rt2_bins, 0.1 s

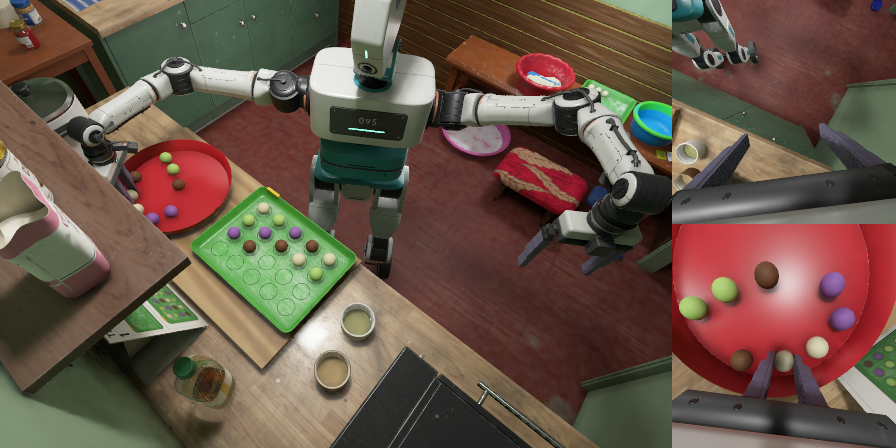R 316 -683 53, 0 0 -100, 99 12 0, 33. L 499 441 271, 0 0 -100, 0 100 0, 128. Base. Camera 918 -14 989, -53 -4 -85, -12 99 4

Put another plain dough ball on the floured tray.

0 129 130 141 128 128 128 191 128 128 128 128 128 128 0 128 128 128
